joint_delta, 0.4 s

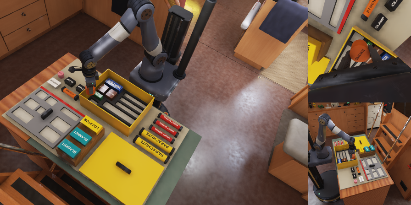R joints 26 30 97 0 54 14, 424 -182 169, -1 0 -100, -64 -76 1, 53. Torso joints 553. Base. Camera 985 354 1191, -56 -16 -81, -52 83 19

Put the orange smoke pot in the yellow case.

R486591523507383509494 B500500500
